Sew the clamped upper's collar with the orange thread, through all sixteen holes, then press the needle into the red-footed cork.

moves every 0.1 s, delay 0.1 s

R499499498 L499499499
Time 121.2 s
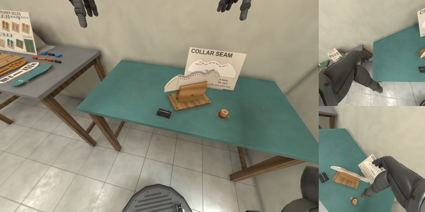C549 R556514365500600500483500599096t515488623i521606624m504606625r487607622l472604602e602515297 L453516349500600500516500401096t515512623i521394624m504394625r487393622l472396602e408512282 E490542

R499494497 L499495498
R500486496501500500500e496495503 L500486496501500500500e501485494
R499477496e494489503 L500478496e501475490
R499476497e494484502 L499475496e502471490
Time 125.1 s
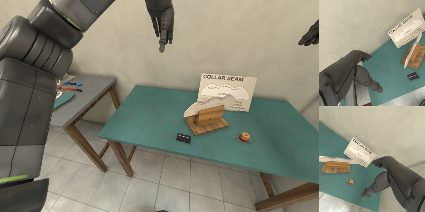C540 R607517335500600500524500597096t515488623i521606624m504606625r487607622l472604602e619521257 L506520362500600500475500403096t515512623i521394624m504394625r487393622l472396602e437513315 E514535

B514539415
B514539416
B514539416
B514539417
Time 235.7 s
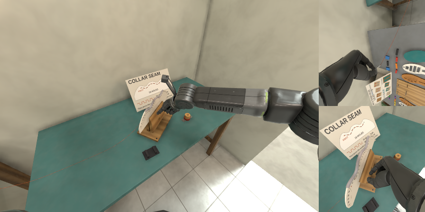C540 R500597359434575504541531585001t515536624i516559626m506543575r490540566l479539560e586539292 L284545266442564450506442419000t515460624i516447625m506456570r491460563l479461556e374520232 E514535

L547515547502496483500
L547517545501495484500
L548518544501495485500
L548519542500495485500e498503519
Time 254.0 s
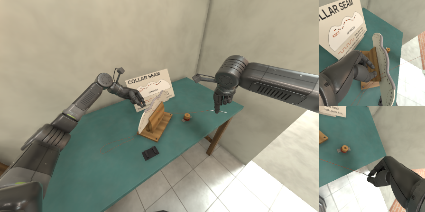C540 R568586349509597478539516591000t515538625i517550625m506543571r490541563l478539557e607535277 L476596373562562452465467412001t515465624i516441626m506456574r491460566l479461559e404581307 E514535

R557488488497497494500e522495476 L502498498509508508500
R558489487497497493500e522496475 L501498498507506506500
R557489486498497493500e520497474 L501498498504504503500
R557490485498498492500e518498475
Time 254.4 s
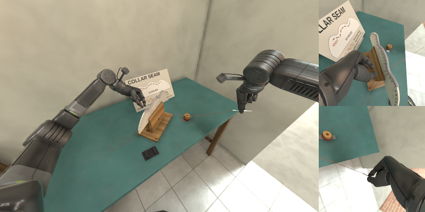C540 R591581344518595474537518591000t515538625i517550625m506543571r490541563l478539557e617534267 L476597373548575454459473413001t515465624i516441626m506456574r491460566l479461559e405579309 E514535

R557489485498498492500 L500499499e499497501
R556489484497497492500
R556489484498497492500
R555490483498497492500
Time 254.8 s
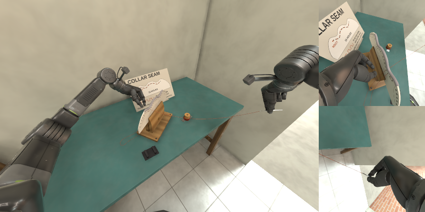C540 R614577339529592472535517592000t515538625i517550625m506543571r490541563l478539557e624533257 L476596373547576454458474413001t515465624i516441626m506456574r491460566l479461559e405577309 E514535

R555490482498498491500
R555490482498498491500e511502476
R555490481498497491500e510501476
R554489480498497491500e509502477
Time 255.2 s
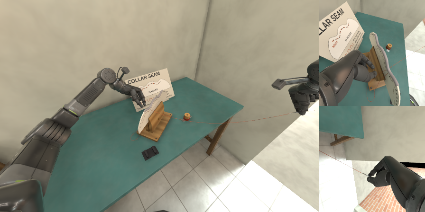C540 R637573332540587471534516593000t515538625i517550625m506543571r490541563l478539557e629534247 L475596373547576454458474413001t515465624i516441626m506456574r491460566l479461559e405577309 E514535

R553490479498498490500e508504479
R553489479498498490500e507504480
R553489478498498489500e507505480
R553489477498498489500e506505480
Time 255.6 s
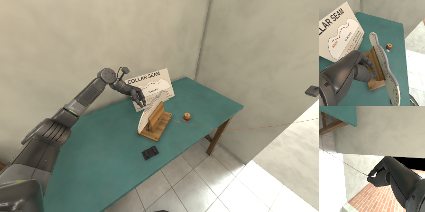C540 R659569324552580470532514594000t515538625i517550625m506543571r490541563l478539557e632535238 L476596373547576454458474413001t515465624i516441626m506456574r491460566l479461559e405577309 E514535

R552489476498498488500e505503482
R552490475497499488500
R551487474497499488500
R549487473497499487500
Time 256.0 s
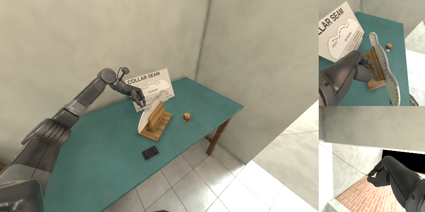C540 R681565315564570468532512594000t515538625i517550625m506543571r490541563l478539557e634537231 L476596373547576454458474413001t515465624i516441626m506456574r491460566l479461559e405577310 E514535

R549487471497499487500
R548487470497499486500
R548487469497499486500
R547486468496499486500
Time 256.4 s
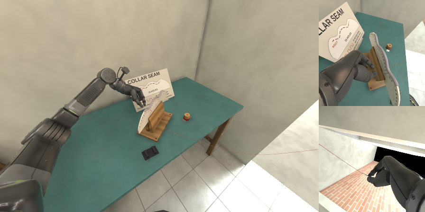C540 R702560304576556466533511594000t515538625i517550625m506543571r490541563l478539557e636540224 L475596373547576454458474413001t515465624i516441626m506456574r491460566l479461559e405577310 E514535

R546486466495499486500
R544485465495499485500e500503484
R542484463495499485500
R541482461496500485500
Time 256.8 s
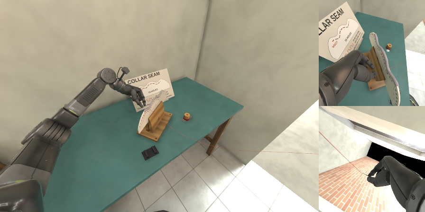C540 R721555291585539464534511593000t515538625i517550625m506543571r490541563l478539557e636543218 L475596373547576454458474413001t515465624i516441626m506456574r491460566l479461559e405577310 E514535

R538483460496500485500
R537482458496500485500
R533482458496500487500
R528483459497501488500
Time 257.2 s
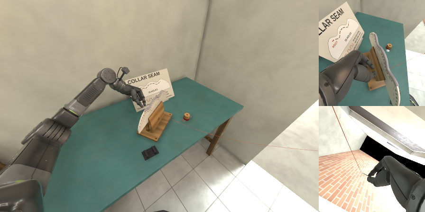C540 R738547275591519463536509593000t515538625i517550625m506543571r490541563l478539557e636546212 L475596373547576454458474413001t515465624i516441626m506456574r491460566l479461559e405577310 E514535

R521485466498501491500
R514488474499501493500
R507493486
hold
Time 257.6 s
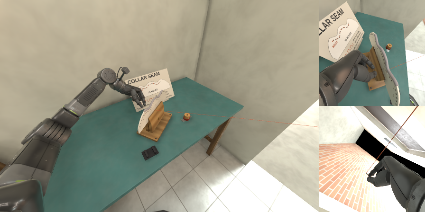C540 R747542262592506461538507592000t515537625i517550625m506543571r490541563l478539557e636548208 L475596373547576454458474413001t515465624i516441626m506456574r491460566l479461559e405577310 E514535

R499498499
hold
hold
hold
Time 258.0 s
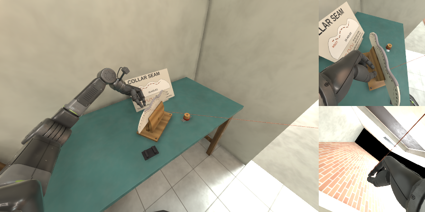C540 R748541260592505461538507592000t515537625i517550625m506543571r490541563l478539557e636548207 L475596373547576454458474413001t515465624i516441626m506456574r491460566l479461559e405577310 E514535

hold
R497498499 L498499500
R496497499 L497500500
hold
hold
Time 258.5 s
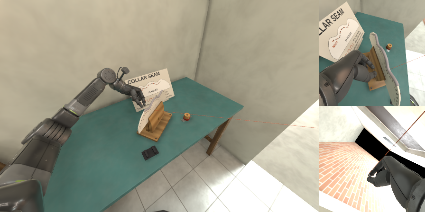C540 R747541260592505461538507592000t515537625i517550625m506543571r490541563l478539557e636548207 L475596374547576454458474413001t515465624i516441626m506456574r491460566l479461559e405577310 E514535

hold
hold
hold
hold
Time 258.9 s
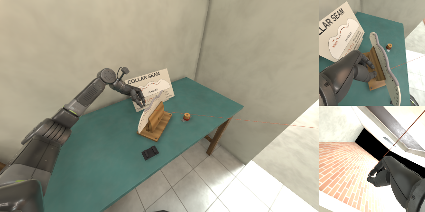C540 R747541260592505461538507592000t515537625i517550625m506543571r490541563l478539557e636548207 L475596374547576454458474413001t515465624i516441626m506456574r491460566l479461559e405578310 E514535

R493502507503499503500
R487505515506498506500
R480508525509497509500
R475511530511497512500
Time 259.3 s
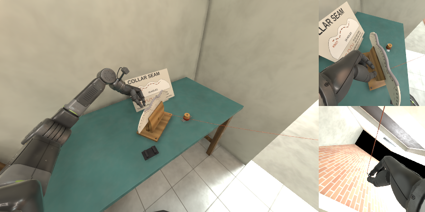C540 R745543264592511463537504593000t515537625i517550625m506543571r490541563l478539557e636548207 L475596374547576454458474413001t515465624i516441626m506456574r491460566l479461559e404578310 E514535

R470513534512496514500
R468513534512496515500
R466512534512496515500
R465512533512497516500
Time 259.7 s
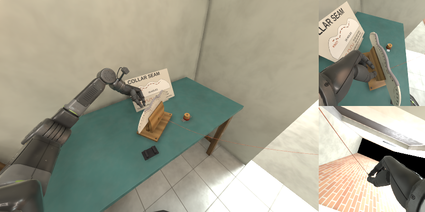C540 R733549278590534472532495595000t515537625i517550625m506543571r490541563l478539557e636548208 L475596374547576454458474413001t515465624i516441626m506456574r491460566l479461559e405578310 E514535

R463512532512497517500
R462512532512497517500
R461512531511497517500e499495505
R461512531511497517500e499495505
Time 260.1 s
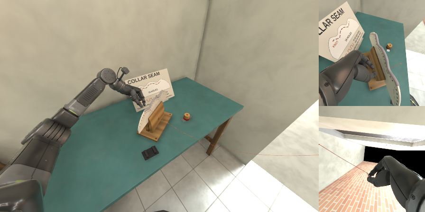C540 R719556292580557483530487594000t515537625i517550625m506543571r490541563l478539557e636547210 L475596374547576454458474413001t515465624i516441626m506456574r491460566l479461559e405578310 E514535

R460511530511497517500e499495506
R459512529510497517500e500497506
R458511528510497518500
R457511528509498518500
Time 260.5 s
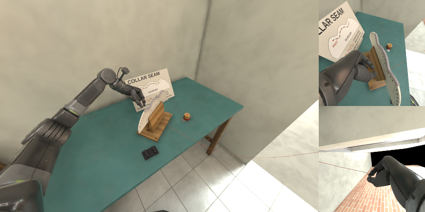C540 R702562305565576495530480593000t515537625i517550625m506543571r490541563l478539557e636545212 L475596373547576454458474413001t515465624i516441626m506456574r491460566l479461559e405578310 E514535

R457512527509498518500
R457512527509498518500
R457513526509498519500
R457513526508498519500
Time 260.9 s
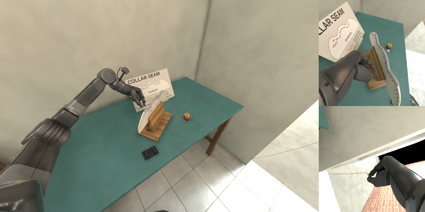C540 R685568316544590507533476591000t515537625i517550625m506543571r490541563l478539557e637544215 L475596373547576454458474413001t515465624i516441626m506456574r491460566l479461559e405577310 E514535

R457513525508498519500e499498508
R457512524508498518500e499497507
R457512523508499519500
R457513523507499519500
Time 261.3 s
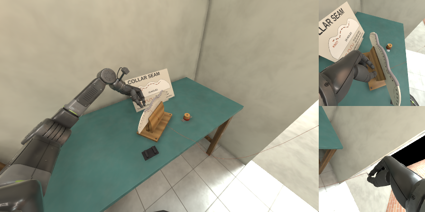C540 R667574327519596518537476590000t515537625i517550625m506543571r490541563l478539557e636544219 L475596373547576454458474413001t515465624i516441626m506456574r491460566l479461559e405577310 E514535

R457512522506499519500
R457511522506498519500
R458511520507499519500
R458512520506499519500
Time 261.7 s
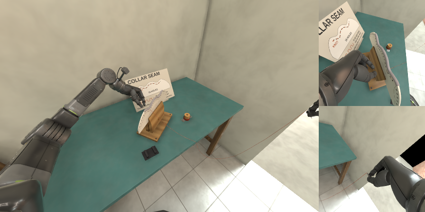C540 R649579336493596527542479588000t515537625i517550625m506543571r490541563l478539557e636544223 L475596373547576454458474413001t515465624i516441626m506456574r491460566l479461559e405577309 E514535

R457511519506499519500e499502512
R457510519506499520500e499500513
R458510517505499520500
R458510517505499520500
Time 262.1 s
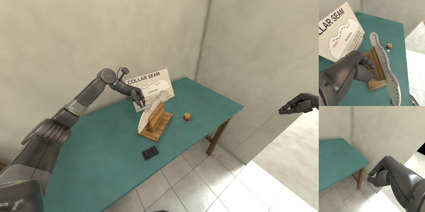C540 R631584345468588534546483587000t515537625i517550625m506543571r490541563l478539557e636545227 L475596373547576454458474413001t515465624i516441626m506456574r491460566l479461559e405577309 E514535

R457509516505499520500
R457509515505500520500
R458508514505500519500
R457508514505500519500
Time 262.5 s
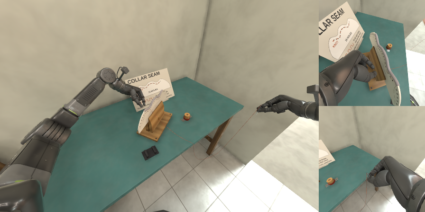C540 R613587351445574539549491587000t515537625i517550625m506543571r490541563l478539557e635548232 L475596373547576454458474413001t515465624i516441626m506456574r491460566l479461559e405577309 E514535

R457507514505499520500e496508517
R456508513504499520500e495509519
R457507512504500520500
R456508511504500520500
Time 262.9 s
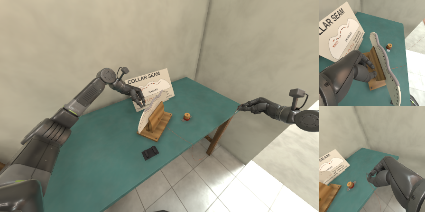C540 R596591357427554542550499587000t515537625i517550625m506543571r490541563l478539557e634551239 L475596373547576454458474413001t515465624i516441626m506456574r491460566l479461559e405577309 E514535

R455507511505500520500
R455507510505500519500
R455506509505500519500
R453506508505500520500
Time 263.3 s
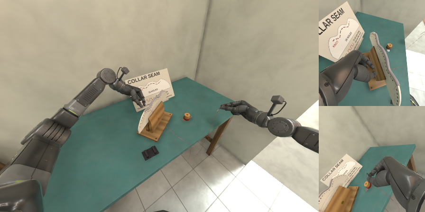C540 R578593362416530545549507587000t515537625i517550625m506543571r490541563l478539557e631558246 L475596373547576454458474413001t515465624i516441626m506456574r491460566l479461559e405577309 E514535

R452506506505501520500
R452505505505501520500
R452505504505501519500t501508499i501496499l501500499
R452505502505501519500
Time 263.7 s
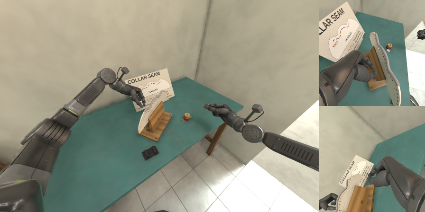C540 R559594365411503546546514587000t515537625i517550625m506543571r490541563l478539557e626567255 L475596373547576454458474413001t515465624i516441626m506456574r491460566l479461559e405577309 E514535

R451504501505502520500
R452503499504502520500e473529521
R452502497504503520500e470529521
R453502496504503519500e467531519
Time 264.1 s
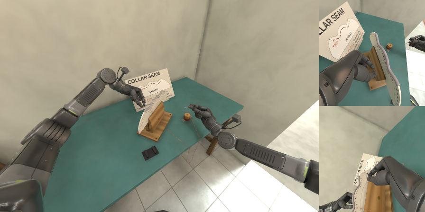C540 R539595366415476548543522588000t515539626i517551626m506543571r490541563l479539556e617580264 L475596373547576454458474413001t515465624i516441626m506456574r491460566l479461559e405578309 E514535

R453503495504504519500e463534517
R453501494504504520500e459534515
R452501492503505520500e455533513
R453500491502506519500e452532511
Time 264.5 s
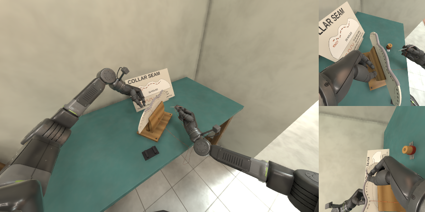C540 R521596364428452550541528587000t515539626i517551626m506543571r490541563l479539556e603592270 L475596373547576454458474413001t515465624i516441626m506456574r491460566l479461559e405577309 E514535

R457499491501506517500e453527508
R463499491501505514500e458522505
R473498493500504511500e467515503
R482499494500503507500
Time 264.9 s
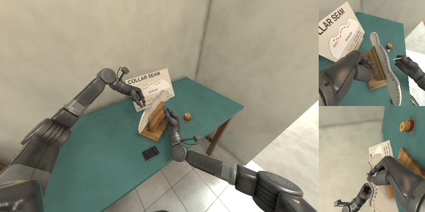C540 R505595361444437554541536584000t515539626i517551626m506543571r490541563l479539556e585603274 L475596373547576454458474413001t515465624i516441626m506456574r491460566l479461559e405577309 E514535

R492498497500501504500
hold
hold
hold
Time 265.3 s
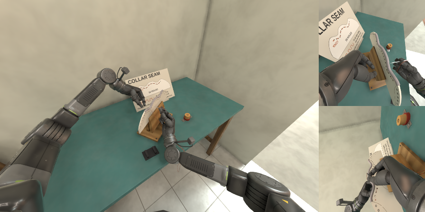C540 R502595360448434555540538583000t515539626i517551626m506543571r490541563l479539556e579606274 L475596373547576454458474413001t515465624i516441626m506456574r491460566l479461559e405577309 E514535

hold
hold
R502500499
hold
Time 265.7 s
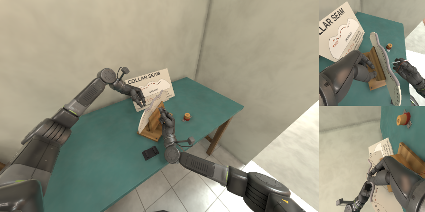C540 R502595360448435555540538583000t515539626i517551626m506543571r490541563l479539556e579606274 L475596373547576454458474413001t515465624i516441626m506456574r491460566l479461559e405577309 E514535

hold
R501499499
hold
hold
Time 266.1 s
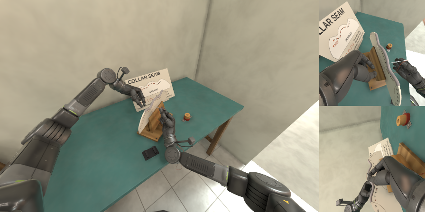C540 R502595360448435555540538583000t515539626i517551626m506543571r490541563l479539556e579606274 L475596373547576454458474413001t515465624i516441626m506456574r491460566l479461559e405577309 E514535

hold
hold
hold
hold
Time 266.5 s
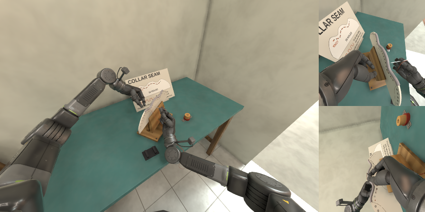C540 R502595360448435555540538583000t515539626i517551626m506543571r490541563l479539556e579606274 L475596373547576454458474413001t515465624i516441626m506456574r491460566l479461559e405577309 E514535

hold
hold
hold
hold
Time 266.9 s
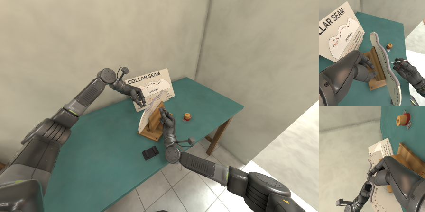C540 R502595360448435555540538583000t515539626i517551626m506543571r490541563l479539556e579606274 L475596373547576454458474413001t515465624i516441626m506456574r491460566l479461559e405577309 E514535

hold
hold
hold
hold
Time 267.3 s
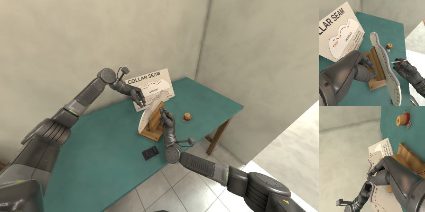C540 R502595360448435555540538583000t515539626i517551626m506543571r490541563l479539556e579606274 L475596373547576454458474413001t515465624i516441626m506456574r491460566l479461559e405577309 E514535

hold
hold
hold
hold
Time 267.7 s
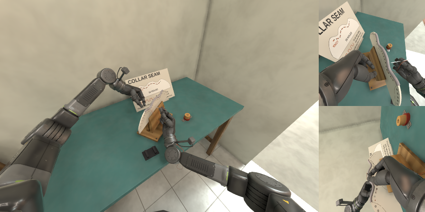C540 R502595360448435555540538583000t515539626i517551626m506543571r490541563l479539556e579606274 L475596373547576454458474413001t515465624i516441626m506456574r491460566l479461559e405577309 E514535

hold
hold
hold
hold
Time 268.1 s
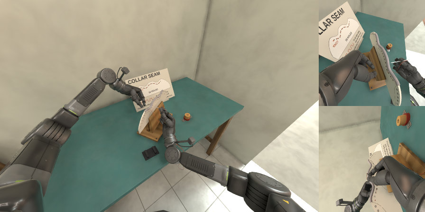C540 R502595360448435555540538583000t515539626i517551626m506543571r490541563l479539556e579606274 L475596373547576454458474413001t515465624i516441626m506456574r491460566l479461559e405577309 E514535

hold
hold
hold
hold
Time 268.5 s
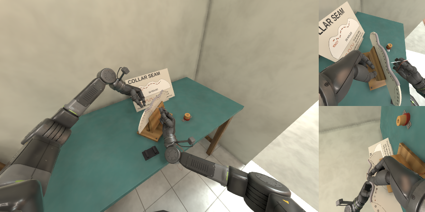C540 R502595360448435555540538583000t515539626i517551626m506543571r490541563l479539556e579606274 L475596373547576454458474413001t515465624i516441626m506456574r491460566l479461559e405577309 E514535

hold
hold
hold
hold
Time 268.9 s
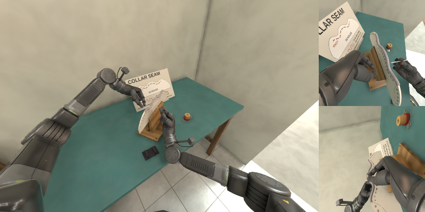C540 R502595360448435555540538583000t515539626i517551626m506543571r490541563l479539556e579606274 L475596373547576454458474413001t515465624i516441626m506456574r491460566l479461559e405577309 E514535

hold
hold
hold
hold
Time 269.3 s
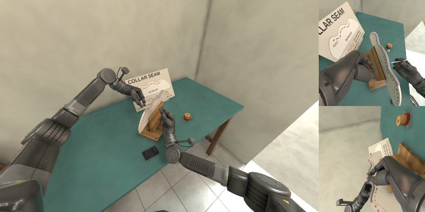C540 R502595360448435555540538583000t515539626i517551626m506543571r490541563l479539556e579606274 L475596373547576454458474413001t515465624i516441626m506456574r491460566l479461559e405577309 E514535

hold
hold
hold
hold
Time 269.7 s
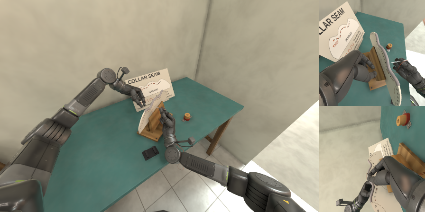C540 R502595360448435555540538583000t515539626i517551626m506543571r490541563l479539556e579606274 L475596373547576454458474413001t515465624i516441626m506456574r491460566l479461559e405577309 E514535

hold
hold
hold
hold
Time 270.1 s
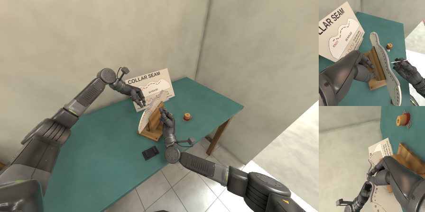C540 R502595360448435555540538583000t515539626i517551626m506543571r490541563l479539556e579606274 L475596373547576454458474413001t515465624i516441626m506456574r491460566l479461559e405577309 E514535

hold
hold
hold
hold
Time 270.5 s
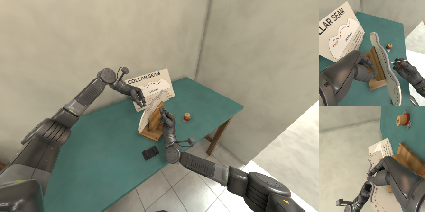C540 R502595360448435555540538583000t515539626i517551626m506543571r490541563l479539556e579606274 L475596373547576454458474413001t515465624i516441626m506456574r491460566l479461559e405577309 E514535

hold
hold
hold
hold
